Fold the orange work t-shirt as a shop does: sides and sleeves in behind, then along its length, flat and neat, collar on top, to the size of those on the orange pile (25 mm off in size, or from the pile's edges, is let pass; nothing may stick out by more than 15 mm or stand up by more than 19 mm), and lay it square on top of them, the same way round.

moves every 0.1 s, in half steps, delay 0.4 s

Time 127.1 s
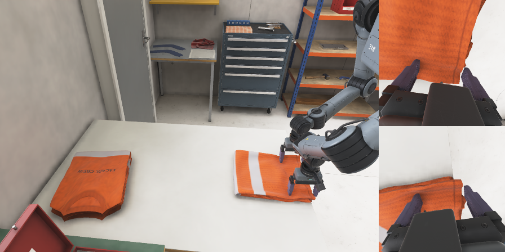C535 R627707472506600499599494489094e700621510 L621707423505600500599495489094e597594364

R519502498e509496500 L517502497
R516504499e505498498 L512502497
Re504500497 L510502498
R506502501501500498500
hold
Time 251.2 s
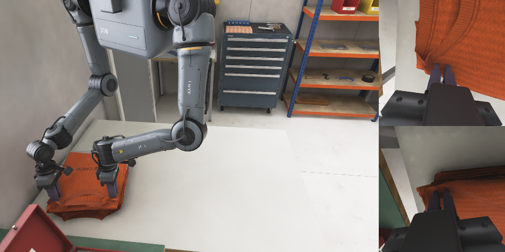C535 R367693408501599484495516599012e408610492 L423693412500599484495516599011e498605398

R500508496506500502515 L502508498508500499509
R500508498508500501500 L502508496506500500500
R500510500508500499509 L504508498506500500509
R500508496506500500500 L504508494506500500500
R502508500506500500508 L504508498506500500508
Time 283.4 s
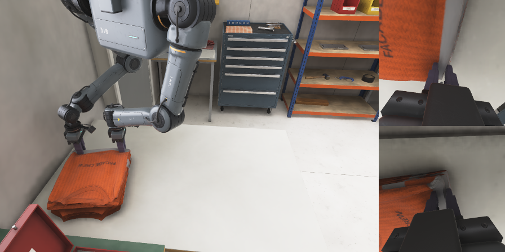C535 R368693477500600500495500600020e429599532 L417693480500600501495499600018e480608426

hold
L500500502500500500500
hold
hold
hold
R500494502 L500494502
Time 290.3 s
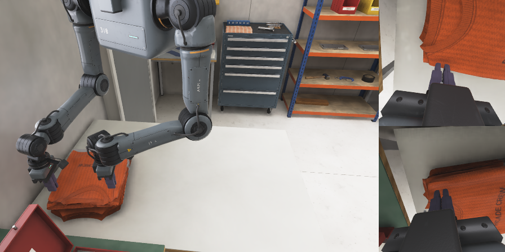C535 R367683410500600501496499600006e398610493 L423683413500600500495500600007e503609416

R500528498 L500526500
R500520498 L500520498500500500497
R498514500 L502514498
R500508500 L502508500
hold
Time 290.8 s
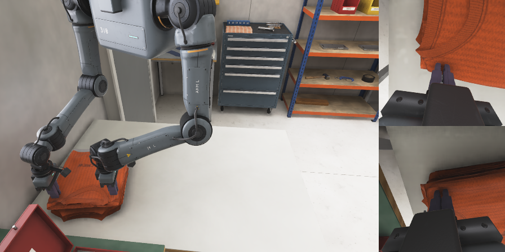C535 R367691409500600500496500600006e397610490 L423691413500600500495500600007e503608409

L500502498500500500507
hold
hold
hold
hold
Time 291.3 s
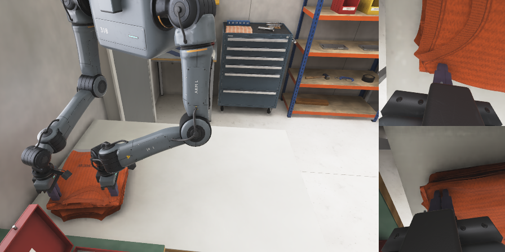C535 R367693409500600500496500600006e397610490 L423693412500600500495500600000e503608408

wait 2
R500502500
L502502500
R500502498 L502502498
L502502498
R500502496 L502502496
R502502496 L504502494
R502502494 L503500492e499498488
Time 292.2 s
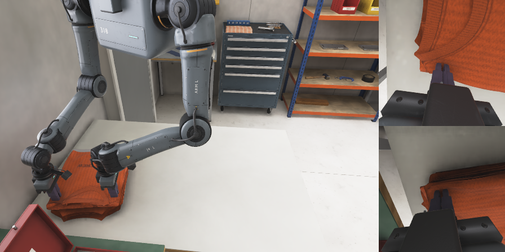C535 R367693409500600500496500600006e397610489 L423693412500600500495500600005e503608408

R501502492 L503500492e499498488
L503502490e502498494
R501502492 L504502494
R501502492 L502502494
R501500492 L501502492
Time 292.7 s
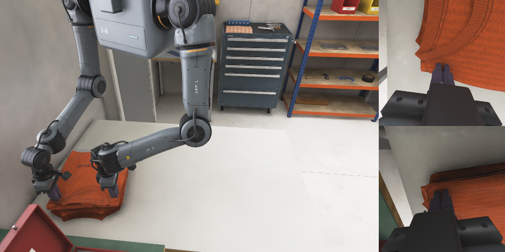C535 R367693408500600501496499600006e396610488 L424693411500600500495500600006e503607406

R502500494 L503500492
R502502494
R502502494 L502502494
hold
hold
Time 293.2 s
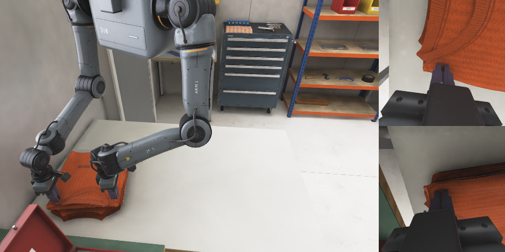C535 R367693407500600501496499600006e396610487 L424693410500600501495499600006e503607406

hold
hold
hold
hold
hold
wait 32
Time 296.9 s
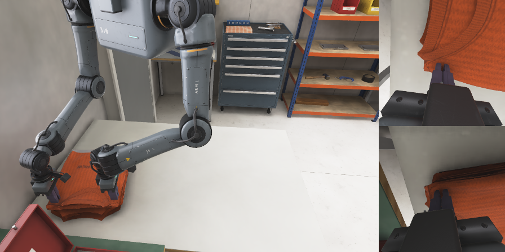C535 R367693406500600501496499600006e396609487 L424693409500600500495500600006e503607406

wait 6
L502500498
R502502496 L502500496
L502502496
R502500494 L502502494
L501500492
R502502494 L501500492
R502502494 L501502492
R502500494
L502500494
L502500494
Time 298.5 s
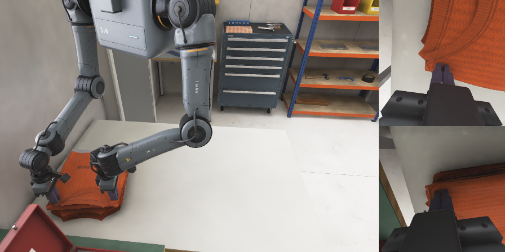C535 R367693405500600501496499600006e396609486 L424693408500600500495500600006e503607406

R502502496
hold
hold
hold
hold
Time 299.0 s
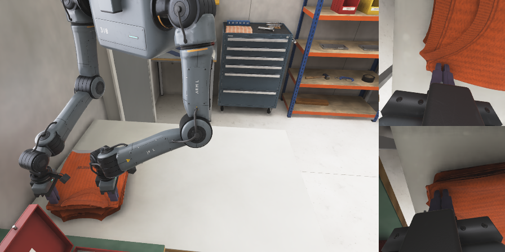C535 R367693405500600501496499600006e396609485 L425693407500600500495500600006e503607405

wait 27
R500484498 L502488498
R502468498 L502474498
R502468498 L500474500
R502474500500500500503 L498478502500500500507
R504480498 L500482504
R510484493500500500506 L502484504500500500513
R515486491 L504490504
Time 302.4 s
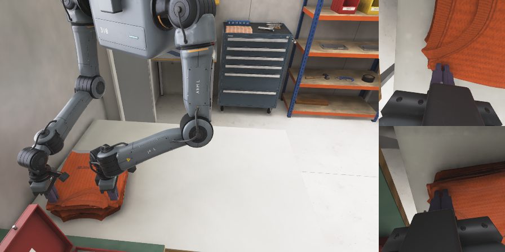C535 R367689404500600500496500600006e396610487 L425689407500600500495500600006e504608407

R519490489500500500510 L502492506500500500517
R521496489 L505496508
R521500489 L505500508
R521504489 L505504508
R519508489 L505508508
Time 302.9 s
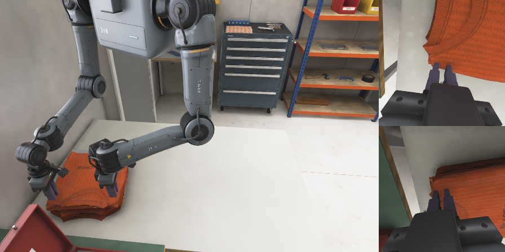C535 R370684403500600500496500600016e397610487 L425685408500600500495500600024e505608411

R517514491 L504512506
R514518493 L504516504
R508522495 L500518504
R504522496 L500520502
R502524500 L500522502
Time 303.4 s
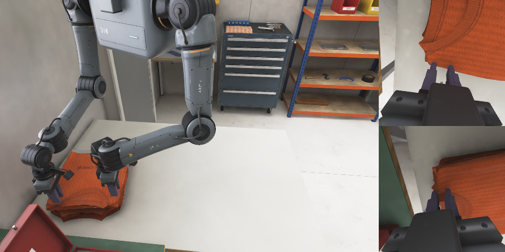C535 R376685400500600500496500600016e397609485 L427686410500600500495500600025e506608410

R500526500 L500522500
R500522500e492498497 L500520500
R500518500 L500516498
R500512502 L500510498
hold
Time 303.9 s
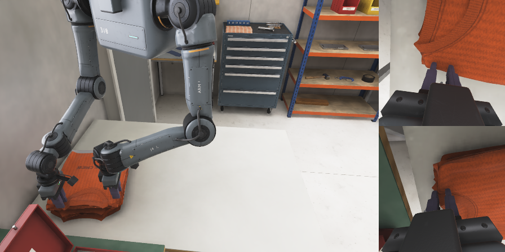C535 R377691399500600500496500600016e398609482 L427692411500600500495500600025e506607407

R500506502 L502508500
hold
hold
hold
hold
hold
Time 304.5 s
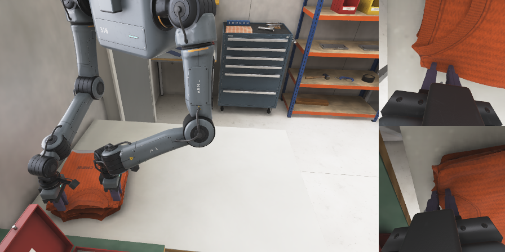C535 R377694399500600500496500600017e396608482 L427694410500600501495499600025e506607406

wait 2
R500488502 L502492500
R500472502 L502476500
R500468502 L500472502
R498472500500500500503 L498474502
R492478505 L499478508
R484480507500500500505 L499482516
R479486511 L500488524
R477490512500500500503 L498492530
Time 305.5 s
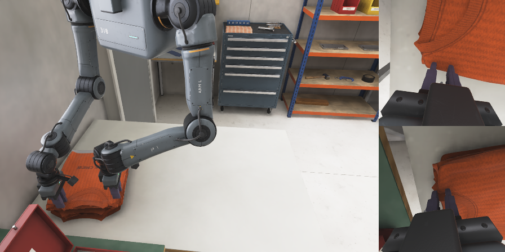C535 R377688399500600500496500600016e397609484 L427689411500600500495500600025e507608409

R475496514 L500496534
R471500516 L500500534
R471506516 L500504532
R473510514 L498508530
R477514512 L498512526
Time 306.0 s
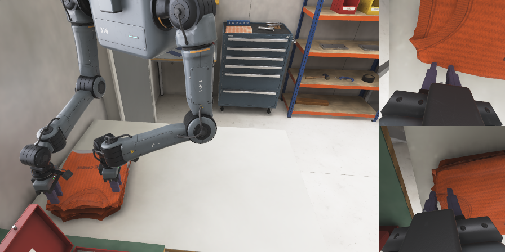C535 R372684401500600500496500600024e396609487 L427685417500600500495500600025e507609414

R483516509 L500516522
R488520505 L501518514
R494522502 L500520506
R498524500 L500522502
R500524500 L498522500
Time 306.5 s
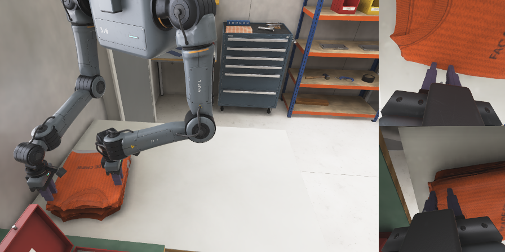C535 R365686405500600500496500600024e395610488 L426687425500600500495500600025e507609413

R500520500 L500520500
R500518500 L500516500
R500512500
L502508500
hold
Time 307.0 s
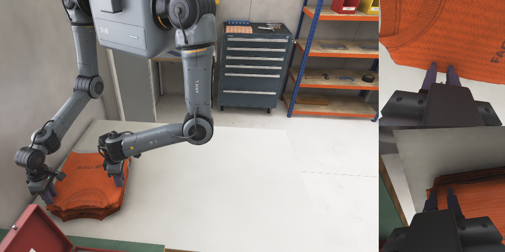C535 R364693406500600500496500600024e394609486 L426693426500600500495500600025e505608410

hold
R500498502 L500500502
R500486502 L500488502
R500474502 L500474502
R500462502 L500462502
R500460502 L500458502
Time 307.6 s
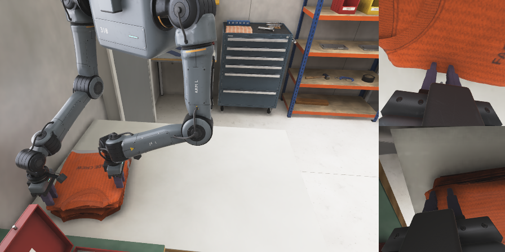C535 R364693406500600501496499600024e394609486 L426693426500600500495500600025e505608410

R500462502 L500460502e502504528
R498466500 L500468500e500504526
R498476500 L498478498
R500488502 L500488500
hold
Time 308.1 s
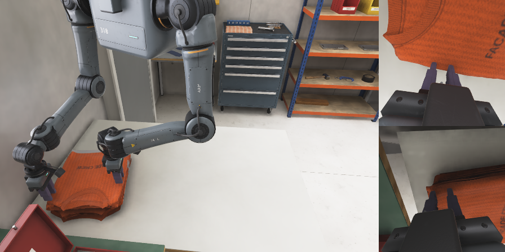C535 R364685406500600500496500600024e396610489 L426684427500600500495500600025e507609417

hold
hold
R501500508 L499500510
R499500518 L499500518
R498502530 L500502528
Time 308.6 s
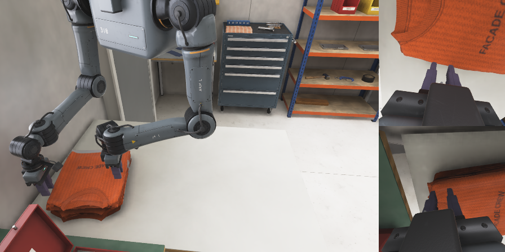C535 R364680406500600500496500600024e396610490 L426680427500600500495500600025e507610420

R498500534 L498502534
R499500538 L498500536
R496500536 L498500536
R498502530 L498500530
R500502522 L499500520
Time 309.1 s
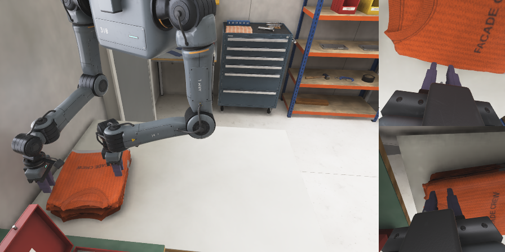C535 R364680412500600500496500600024e398610495 L426680433500600500495500600025e507610421

R499500510 L501500510
hold
R500500500
hold
hold
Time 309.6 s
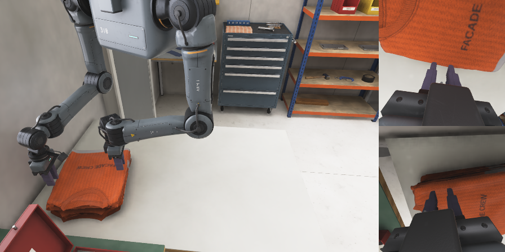C535 R363680419500600500496500600024e400611501 L426680440500600500495500600025e507610421

R498504502 L500504504
R498510504 L500510506
R499516508 L499516508
R499522508 L501520510
R496526506 L501524508
R498528504 L502528506
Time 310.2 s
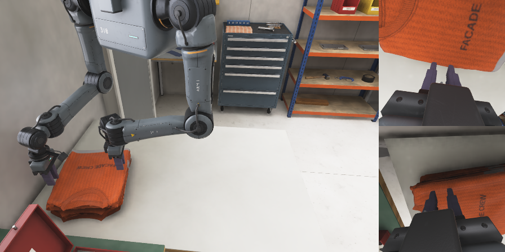C535 R363681420500600500496500600024e400611501 L426681440500600500495500600025e506610420

R500528502 L500530504
R500528502 L500530502
R500526502 L500528502
R500524502 L500524502
R500520502 L500518502
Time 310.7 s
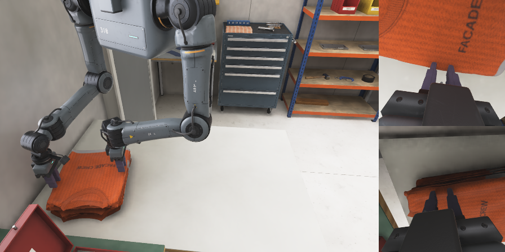C535 R362688421500600500496500600024e400611501 L426688442500600500495500600025e503609414

R500514500 L500514500
R502512502
L502512502
hold
R502508504 L502508502
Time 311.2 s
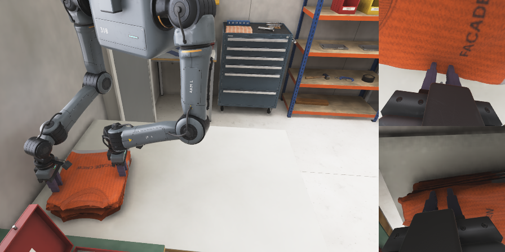C535 R362693421500600500496500600024e399610499 L426693442500600500495500600025e501608412

R502494504 L502494502
R502478502 L502480502
R502470502 L500474502
R500470504 L498474502
R499476510 L499476508
R497482516 L499482516
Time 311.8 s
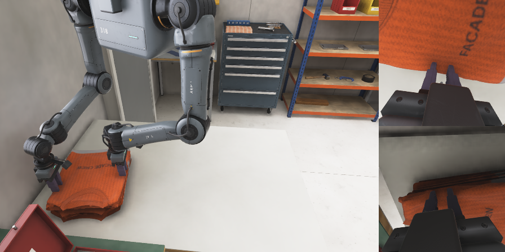C535 R362691422500600500496500600024e400611500 L426691442500600500495500600025e502609413

R498488524 L500486524
R498490528 L500490530
R500494532 L500496534
R500500534 L498500534
R498506534 L496504532
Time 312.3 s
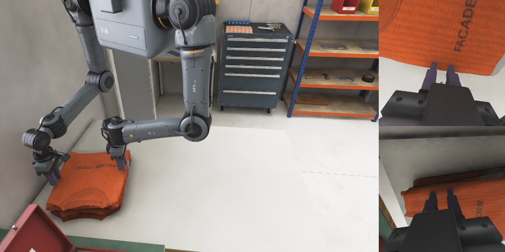C535 R362685425500600500496500600024e402610504 L426685446500600500495500600025e504610417

R498508532 L498508530
R500514528 L500512528
R499518520 L500516524
R499520512 L497520514
R498522506 L498520504e481498485
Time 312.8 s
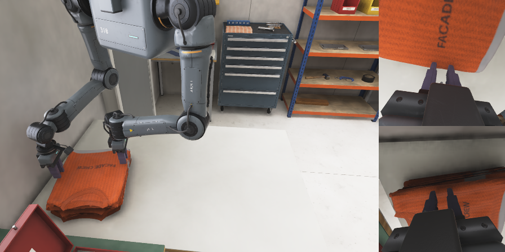C535 R362685435500600500496500600024e406610511 L425686455500600500495500600025e501610419

R500524502 L502522502e483498485
R500522500 L500522498e489498489
R500522500e488500501 L500522500e492498495
R500520500 L500518500
L500512500
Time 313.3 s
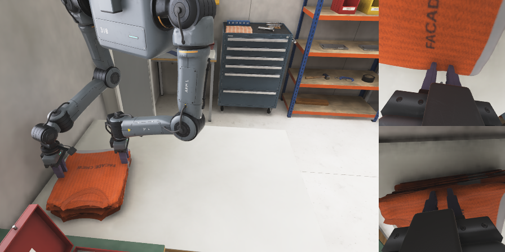C535 R362691438500600500496500600024e406610512 L425691458500600500495500600025e497610416

L502512500
hold
R500508502 L502508500
R500494502 L502496500
R500476502 L502480500
R500470502 L500474502
R500470504 L500474504
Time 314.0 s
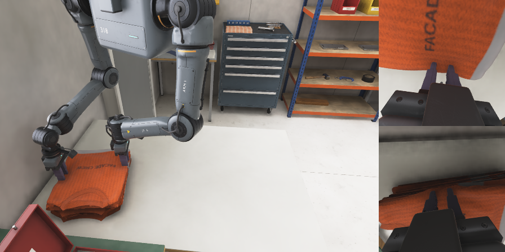C535 R362693437500600500496500600024e404610512 L425693458500600500495500600025e496609416

R501474508 L501478508
R499480516 L499482514
R500486524 L500486524
R500490528 L498490530
R498496532 L498494534
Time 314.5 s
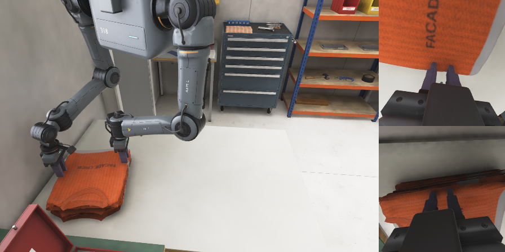C535 R362687438500600500496500600024e407609514 L425688459500600500495500600025e499610419

R498500534 L498498534
R498504534 L498504534
R498510532 L498510532
R498514528 L498514526
R500518522 L499516520
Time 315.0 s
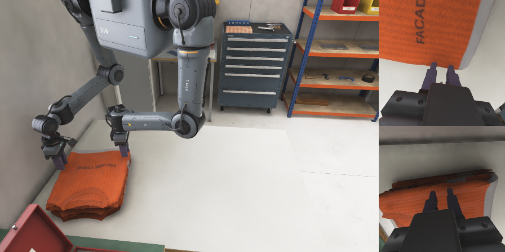C535 R361684446500600500496500600024e411608519 L425685466500600500495500600025e497610422

R501522512 L499518514
R500524506 L501520508
R498524502 L500522502
R500524500 L500524500
R500522500 L500520498
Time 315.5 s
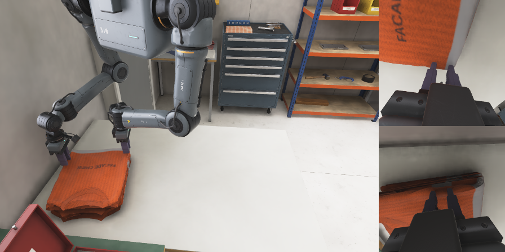C535 R361687453500600500496500600024e414607522 L424688474500600500495500600025e492610424

R500520500 L500516500
L502512500
L502510498
hold
hold
